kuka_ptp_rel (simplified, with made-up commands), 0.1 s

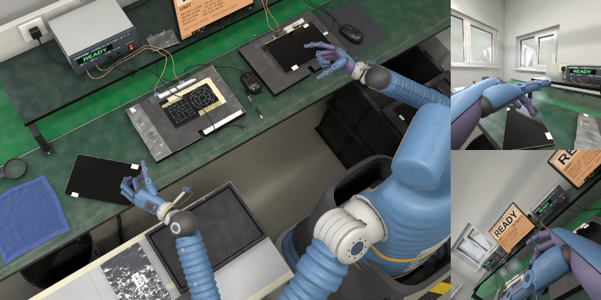R joints 31 42 -25 142 18 -45 127, 594 -77 245, 33 94 4, 94 -33 -3, 85, tips 15 -27 139, 15 111 142, 6 34 81, -9 31 71. L joints -26 51 43 132 19 -44 94, 563 630 138, 82 -20 -54, -46 -79 -40, 0, tips 85 -62 121, 20 -38 134, 6 -80 142, -10 -81 138. Torso joints 231. Camera -50 768 1678, 33 -25 -91, -54 -84 4

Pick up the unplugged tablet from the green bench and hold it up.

R: PTP_REL {A1 -0.06, A2 0.00, A3 0.00, A4 0.00, A5 -0.03, A6 0.03, A7 0.00}
R: GRIP(84.7)
L: PTP_REL {A1 2.53, A2 1.20, A3 -5.36, A4 -1.12, A5 -5.41, A6 -1.48, A7 -0.62}
